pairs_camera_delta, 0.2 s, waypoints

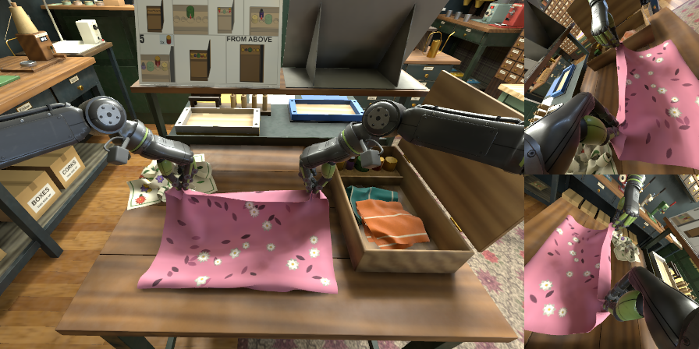R 120 32 587, -1 76 65, -95 -22 23, 0, tips 16 39 125, 20 51 126, 3 46 125, -13 47 121, -27 49 109. L -193 26 590, -1 76 65, -92 25 -31, 0, tips 13 -38 125, 20 -51 126, 3 -52 126, -13 -47 121, -27 -49 109. Base. Head 0 40. Camera 538, 1 -76 -65

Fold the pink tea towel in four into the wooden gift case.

R: position x=+1 y=-5 z=+29 rotation rx=+0.2 ry=+0.0 rz=+0.0 thumb thumb_x=+2 thumb_y=+30 thumb_z=-15 index index_x=+0 index_y=-17 index_z=-8 middle middle_x=+1 middle_y=-6 middle_z=-3 ring ring_x=+0 ring_y=+0 ring_z=+0 little little_x=-1 little_y=+1 little_z=+0 | L: position x=+0 y=-4 z=+29 rotation rx=+0.3 ry=-0.1 rz=+0.0 grip=+1 thumb thumb_x=+5 thumb_y=-34 thumb_z=-16 index index_x=+0 index_y=+19 index_z=-8 middle middle_x=+1 middle_y=+9 middle_z=-5 ring ring_x=+0 ring_y=-1 ring_z=+0 little little_x=+0 little_y=+0 little_z=+0 | base forward=+0 left=+0 turn_left=+0.0
